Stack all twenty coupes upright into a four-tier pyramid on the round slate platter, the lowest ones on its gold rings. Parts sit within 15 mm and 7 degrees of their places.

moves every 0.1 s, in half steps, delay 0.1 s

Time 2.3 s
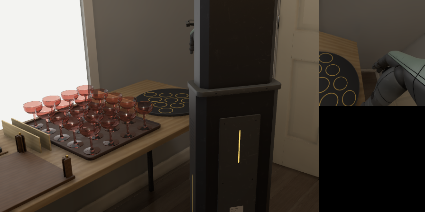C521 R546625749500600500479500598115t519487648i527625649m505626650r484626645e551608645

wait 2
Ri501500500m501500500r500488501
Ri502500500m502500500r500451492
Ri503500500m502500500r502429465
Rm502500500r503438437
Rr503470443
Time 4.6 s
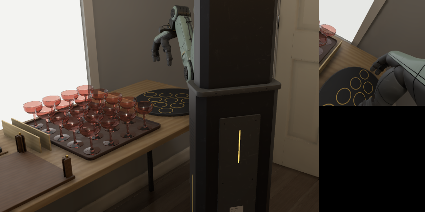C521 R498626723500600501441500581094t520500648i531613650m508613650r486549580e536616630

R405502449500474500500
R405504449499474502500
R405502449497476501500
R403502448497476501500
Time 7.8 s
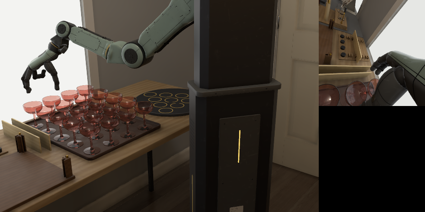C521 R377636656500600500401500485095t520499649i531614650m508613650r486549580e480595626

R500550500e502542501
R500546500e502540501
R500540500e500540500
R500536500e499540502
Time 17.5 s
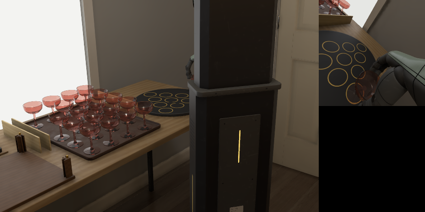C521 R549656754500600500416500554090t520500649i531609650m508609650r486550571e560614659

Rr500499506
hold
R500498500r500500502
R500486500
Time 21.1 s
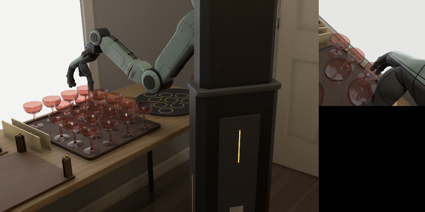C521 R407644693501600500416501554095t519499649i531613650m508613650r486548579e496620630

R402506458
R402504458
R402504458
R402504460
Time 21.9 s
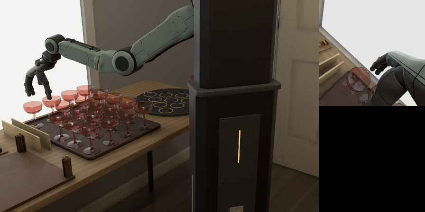C521 R365648674501600500416501554095t519499649i531613650m508613650r486548579e470598626

R479514492
R494510499
R501502503499500502500
hold
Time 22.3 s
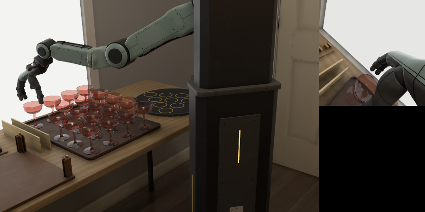C521 R358651671501600500416501554095t519499649i531613650m508613650r486548579e465592625

hold
hold
hold
R498516504t500501500i500498500m500499500
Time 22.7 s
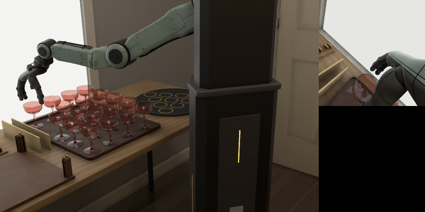C521 R358651671500600500416500554095t519499649i531613650m508613650r486548579e465592625

R498532508t500505501i500496501m500497500r500500499
R499532506t500503500i500496500r500500501
R499524502501500503500t500504500i500495500m500495500
R500512500m500495500r500500501
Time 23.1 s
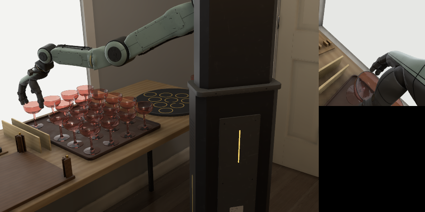C521 R358657673500600500416500554088t520503649i531609650m508611650r486548579e464590626

R501506498t500503500i500495500m500495500
R500504500t500503500i500495500m500495500
Rt500503500i500495500m500495500
R500502500t500503500i500495500m500495500
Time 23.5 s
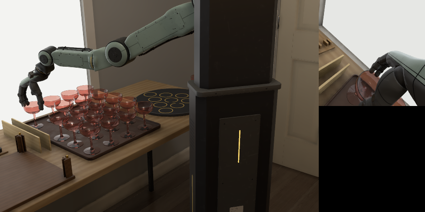C521 R358658673499600500416499554079t520506649i531604650m508605650r486548580e465591626

Rt500498500i499500500m500495500
R503502499t500502500i500499500m500499500
R502504501t500508500i500497500m500498499r500501497
Rt500514500i500494500m500496499r500500496
Rm500495499
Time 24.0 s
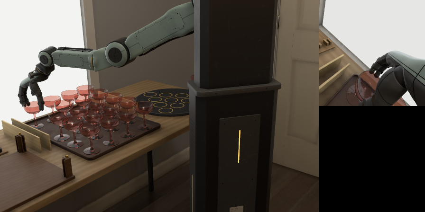C521 R358659673499600500416499554077t520506649i531602650m508602650r486548579e465591626

Rt501513500i499492500m500493500r500500497
Rt501513500r500500497
R500498500i499492500r500500497
R501490498m500494499r500501497
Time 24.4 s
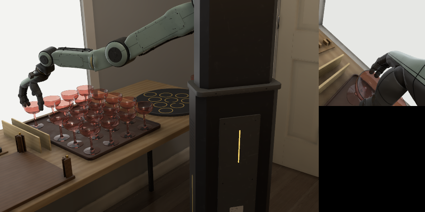C521 R358659673499600500416499554074t519507649i531601650m508601650r486549574e465591626

R501476498r500501497
R500456500
R500436500501502498500r500501497
R500416500501506498500
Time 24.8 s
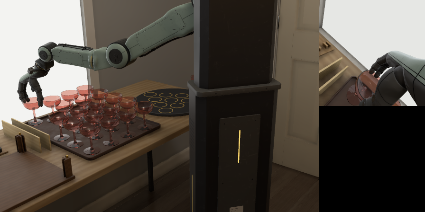C521 R358652673499600500416499555074t519507649i531601650m508601650r486549571e465592626

R502402501498508499500
R509404504498508499500r500501498
R519412507500510500500
R538428513500510500500
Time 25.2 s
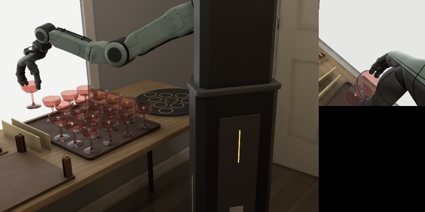C521 R359632673499600500420500559074t519507649i531601650m508601650r486551568e465591625

R556446522498510499500
R577468530499510497500
R590482534501510498500
R597494537501510498500
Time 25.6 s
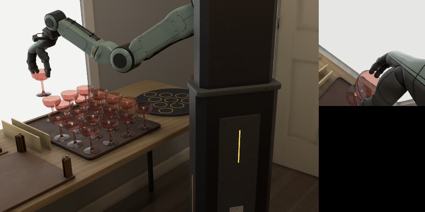C521 R373622678499600500424499566074t519507649i531601650m508601650r486551568e469597627

R600498536498510499500
R602500537498510499500
R601502539499510497500
R601504539499510497500
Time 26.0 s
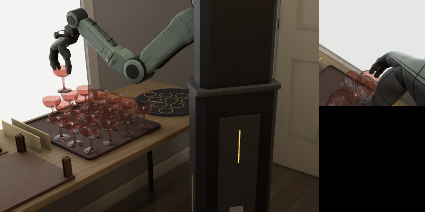C521 R395621686498600501430499571074t519507649i531601650m508601650r486551568e481609629

R601504539499510497500
R602504537499510497500
R602504537499510497500
R601504539499510497500
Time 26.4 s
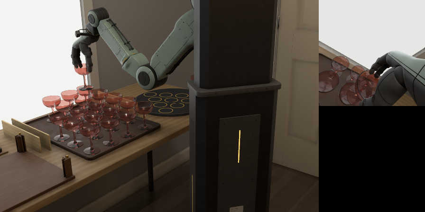C521 R417622694499600500435499576074t519507649i531601650m508601650r486551568e493617631

R601502539499510497500
R602504537499512497500
R602504537500512500500
R601502539500510500500
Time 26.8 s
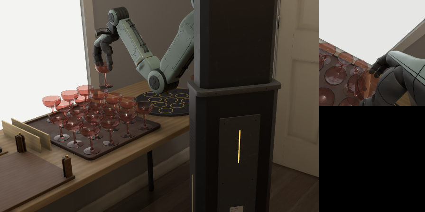C521 R442623704499600500443499582074t519507649i531601650m508601650r486551568e507623634

R599504538499510497500
R597508537499510497500
R597510537501510498500
R598516535501510498500
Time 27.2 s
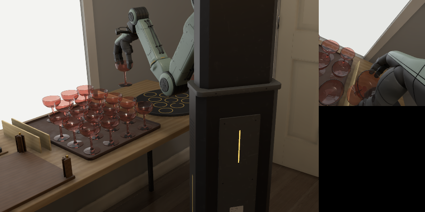C521 R461624711499600500448500585074t519507649i531601650m508601650r486551568e514626636

R598522535500510500500
R597524534500510500500
R594526535501510498500
R594528535499510497500
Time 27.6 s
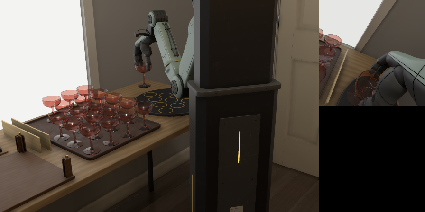C521 R483629719499600500455499589074t519507649i531601650m508601650r486551568e525629635

R595530534498510499500
R597528534500510500500
R597528534501512498500
R595528534501512498500
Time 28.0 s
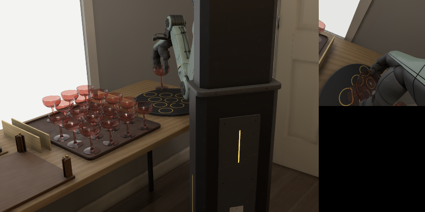C521 R507637728499600499463500593074t519507649i531601650m508601650r486551568e537631635

R594528535501510498500
R590530534501510498500
R583530530502510501500
R568530525502508501500
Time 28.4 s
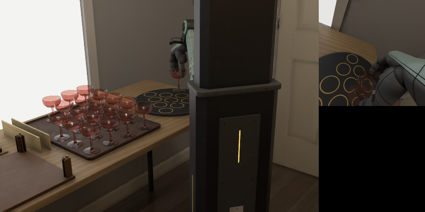C521 R527643735499600500470500595074t519507649i531601650m508601650r486551568e544631635

R551526519501506498500
R531520510501504498500
R514514504501504498500
R504508502
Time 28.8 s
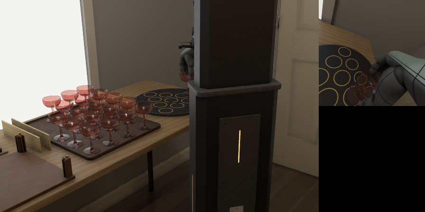C521 R534648738499600500473500596074t519507649i531601650m508601650r486551568e546632635

hold
hold
R499512497
R500526496
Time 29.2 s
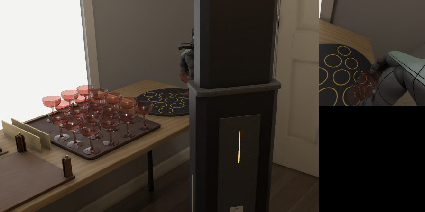C521 R535649738500600500474500596074t519507649i531601650m508601650r486551568e546632634

R500530496
R501524498
R500516500
R500512500
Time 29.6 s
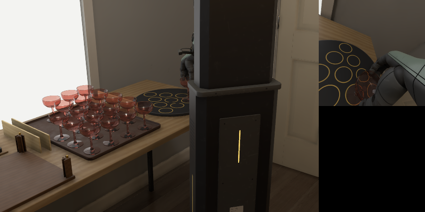C521 R535656738500600500474500596074t519507649i531601650m508601650r486551568e546633631

hold
hold
hold
R500502500t501507500i500496500m500497500
R500502500500502500500t500501500i500499500m500499500
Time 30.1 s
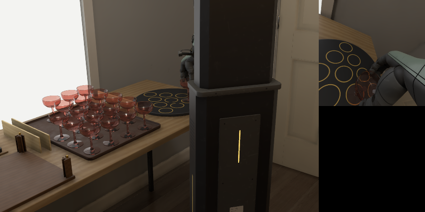C521 R535657738500600500474500596074t519507649i531601650m508601650r486551568e546633631

Rt500499500i500501500m500501500
R500498500500500500500m500501500
R501498498t500499500i500502500m500502500
R501496498
R499496497t500496500i500506500m500506500r500500501
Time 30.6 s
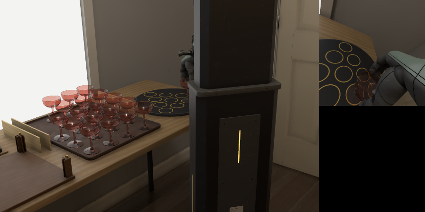C521 R535656738500600500474500597078t519505649i531602650m508602650r486551568e546633631

R499496497t500495500i500508500m500508500r500498506
Rt500496500i500506500r500497508
Rt500499500r500497508
Rt500501500r500499506
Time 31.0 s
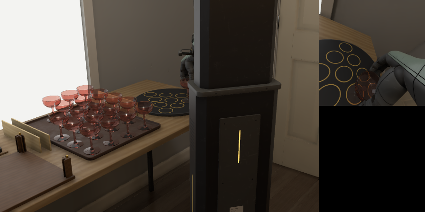C521 R535656737500600500474500597090t519501649i531610650m508610650r486549573e546633631

Rr500500504
R500496500
R500486500
R500472500r500500501
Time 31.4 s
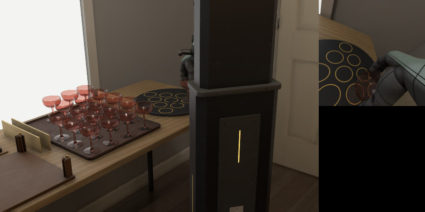C521 R535656737500600500474500597090t519501649i531610650m508611650r486548579e546633631

R496452498
R489436495500502500500t500498500i500503500m500502500
R468438487500504500500t500497500m500503500
R447452477i500503500
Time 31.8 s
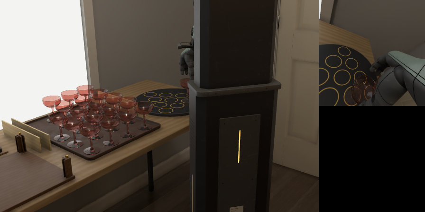C521 R534646737500600501475499597090t519501649i531611650m508611650r486548580e546632634

R427470468498504499500
R413486464500504500500
R406498460500504500500
R405502458499504502500
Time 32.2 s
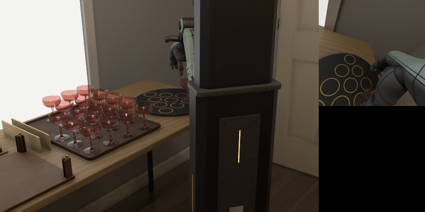C521 R519638730500600501478499598096t519498649i531613650m508613650r486548580e540632633

R405504458499504502500
R404506459498504499500
R404508459498504499500
R404506459499504502500
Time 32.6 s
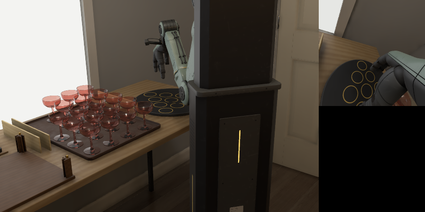C521 R495639720501600500482500598096t519498649i531613650m508613650r486548580e530634627

R405506458499504502500
R407506458500504500500
R406506460500504500500
R404508459499504502500
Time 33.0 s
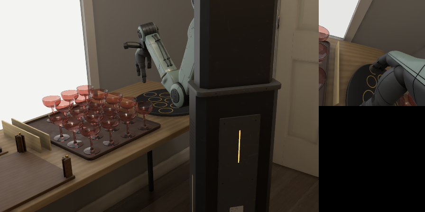C521 R476641711501600500485500599096t519498649i531613650m508613650r486548580e524634624

R404508459499504502500
R404506459500504500500
R406506460500504500500
R407508458499504502500
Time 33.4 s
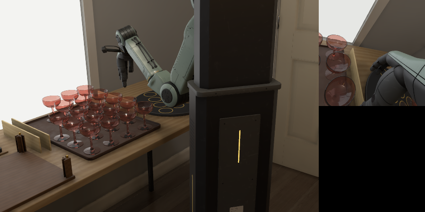C521 R452642701501600500489500599096t519498649i531613650m508613650r486548580e511631621

R405506458499504502500
R404506459499504502500
R406506460500504500500
R406506460500504500500
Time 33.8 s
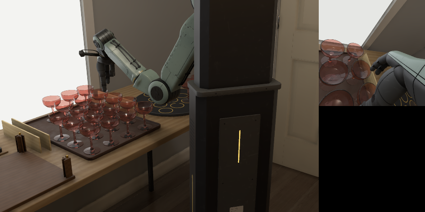C521 R434644693500600500492500600096t519498649i531613650m508613650r486548580e503627620

R405506458499504502500
R405506458501504503500
R406506460502504501500
R408508461499504502500
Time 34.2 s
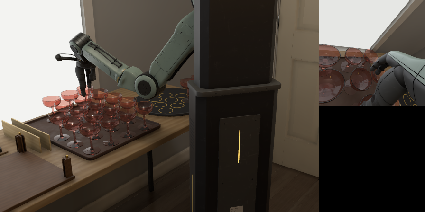C521 R410646683501600500496500600096t519498649i531613650m508614650r486548580e486618617

R421512465499504502500
R438518473499504502500
R459518483
R480516491
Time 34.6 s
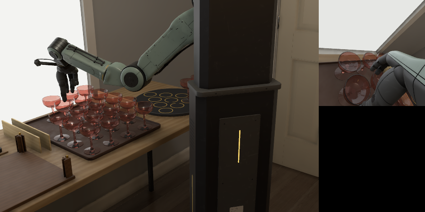C521 R395648676501600500499500600096t519498649i531613650m508614650r486548580e477611616

hold
R500502500
hold
hold
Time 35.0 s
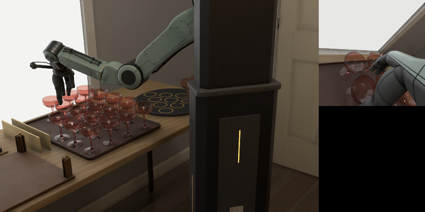C521 R392650675500600500500500600096t519498649i531613650m508614650r486548580e476610616

R500518500t500501500
R500532500t500505501i500498500m500498500r500500499
R502532501t500501500i500499500m500499500r500501500
R502524501502502501500t500504500i500496500m500495500
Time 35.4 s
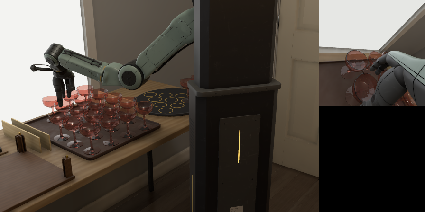C521 R392654675500600500499500600095t519499649i531613650m508613650r486548580e477611615

R500514500i500496500m500495500r500500501
R501508498500500500500t500503500i500496500
Rt500504500i500496500m500495500
R500502500i500496500m500495500
